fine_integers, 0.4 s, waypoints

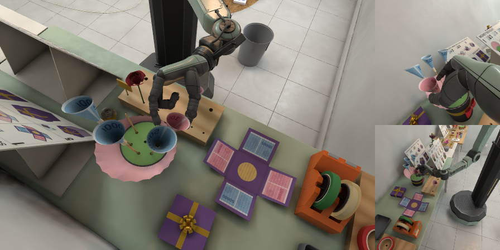R 720 119 956, 93 4 -38, 14 -96 25, 28, tips 20 24 149, 20 89 150, 8 52 90, -13 48 79. Camera 944 165 1369, -46 -2 -89, -11 99 4
71974,11938,95603,24754,3892,16740,2801,1964,2353,14850,1970,8909,15001,752,5219,8953,-1327,4828,7933

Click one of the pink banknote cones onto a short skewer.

68820,12125,98120,24969,4037,16272,2738,1969,2448,14851,1966,8796,14995,739,5238,8985,-1327,4828,7944
